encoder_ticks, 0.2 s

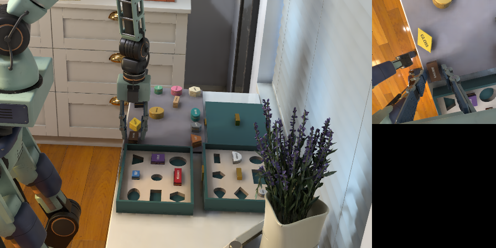R joints -12 40 12 133 -45 10 -26, 340 130 42, 0 0 -100, 100 2 0, 42. Torso joints 392. Base. Camera 466 -1461 1015, 2 86 -51, 100 1 5
1914,2501,2180,3563,1540,2165,1752,42,392,0,0,2048

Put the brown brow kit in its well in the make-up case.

1916,2500,2182,3563,1541,2167,1751,22,392,0,0,2048
